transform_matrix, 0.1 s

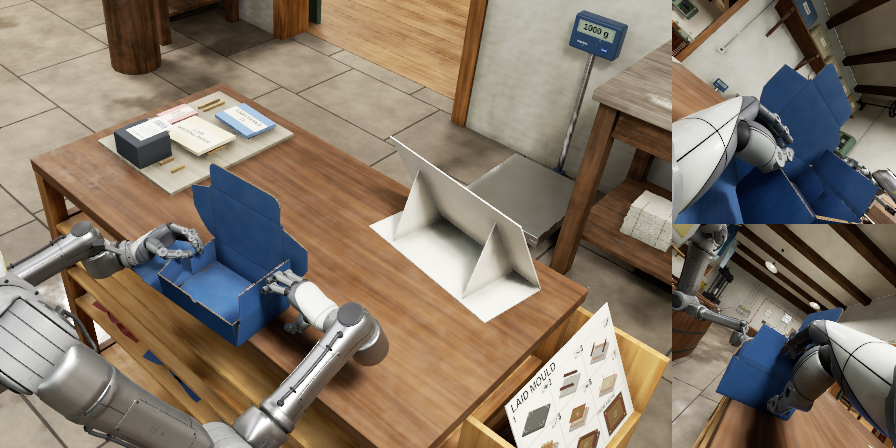R 587 -186 104, -4 72 -69, 3 70 72, 76, tips 11 7 135, 25 97 136, 6 100 135, -11 103 131. L 574 98 91, 20 -98 3, -92 -20 -34, 5, tips 18 -44 132, 25 -66 135, 7 -66 135, -10 -70 132. Base. Camera -127 -976 1189, 58 52 -63, 69 -72 5
right matrix: -0.999 0.034 -0.041 0.587 -0.006 0.696 0.718 -0.186 0.053 0.717 -0.695 0.104; gripper: 0.076; thumb: 0.011 0.007 0.135; index: 0.025 0.097 0.136; middle: 0.006 0.100 0.135; ring: -0.011 0.103 0.131
left matrix: -0.343 -0.917 0.204 0.574 -0.044 -0.202 -0.978 0.098 0.938 -0.345 0.029 0.091; gripper: 0.005; thumb: 0.018 -0.044 0.132; index: 0.025 -0.066 0.135; middle: 0.007 -0.066 0.135; ring: -0.010 -0.070 0.132
base: 0.000 0.000 0.000

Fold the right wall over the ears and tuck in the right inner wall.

right matrix: -0.999 -0.038 -0.037 0.595 -0.053 0.729 0.683 -0.154 0.001 0.684 -0.730 0.105; gripper: 0.079; thumb: 0.011 0.003 0.134; index: 0.025 0.099 0.135; middle: 0.006 0.098 0.135; ring: -0.011 0.100 0.131
left matrix: -0.340 -0.918 0.204 0.572 -0.040 -0.202 -0.979 0.096 0.940 -0.341 0.032 0.085; gripper: 0.014; thumb: 0.016 -0.036 0.134; index: 0.024 -0.066 0.135; ring: -0.011 -0.067 0.132
